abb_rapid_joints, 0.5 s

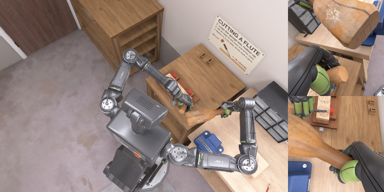R joints 92 66 -79 98 102 -91 -8, 427 -324 1074, -38 -19 -90, 64 66 -41, 0, tips 14 49 119, 21 44 123, 3 45 123, -12 47 122, -28 48 108. L joints 96 19 -104 112 80 -39 41, 353 -105 1000, -22 -12 -97, -47 88 0, 28, tips -7 -22 121, 22 -62 124, 5 -68 126, -12 -72 122, -27 -64 109. Torso joints 465. Base. Camera -173 -203 2278, 33 26 -91, 59 -81 -2
T_ROB_R: MoveAbsJ [91.7,65.7,-79.2,97.6,101.6,-90.6,-8.5], vmax, fine, tool0;
T_ROB_R: g_MoveTo 0.0;
T_ROB_R: Set_thumb [13.5,49.4,119.3];
T_ROB_R: Set_index [20.9,43.9,122.7];
T_ROB_R: Set_middle [3.4,44.8,123.2];
T_ROB_R: Set_ring [-12.0,47.3,121.9];
T_ROB_R: Set_little [-27.5,47.6,108.3];
T_ROB_L: MoveAbsJ [96.3,19.2,-103.7,111.7,79.6,-38.6,41.1], vmax, fine, tool0;
T_ROB_L: g_MoveTo 28.1;
T_ROB_L: Set_thumb [-7.5,-21.8,120.6];
T_ROB_L: Set_index [21.6,-62.2,124.4];
T_ROB_L: Set_middle [4.9,-67.5,125.7];
T_ROB_L: Set_ring [-12.3,-71.8,122.2];
T_ROB_L: Set_little [-27.3,-64.4,109.3];
Set_torso [464.9];
Set_base [0.0,0.0,0.0];

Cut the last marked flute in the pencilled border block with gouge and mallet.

T_ROB_R: MoveAbsJ [91.6,65.4,-79.0,96.6,102.9,-91.0,-8.9], vmax, fine, tool0;
T_ROB_R: Set_thumb [22.7,79.3,101.2];
T_ROB_R: Set_index [16.8,12.4,99.5];
T_ROB_R: Set_middle [5.4,35.6,116.8];
T_ROB_R: Set_little [-26.5,47.2,107.8];
T_ROB_L: MoveAbsJ [92.1,10.2,-105.2,101.7,85.5,-37.0,13.4], vmax, fine, tool0;
T_ROB_L: g_MoveTo 13.3;
T_ROB_L: Set_thumb [4.5,-57.0,110.8];
T_ROB_L: Set_index [20.1,-45.9,117.8];
T_ROB_L: Set_middle [4.8,-56.2,121.7];
T_ROB_L: Set_ring [-12.0,-65.9,120.9];
T_ROB_L: Set_little [-26.0,-61.3,108.6];
Set_base [0.1,0.1,0.0];
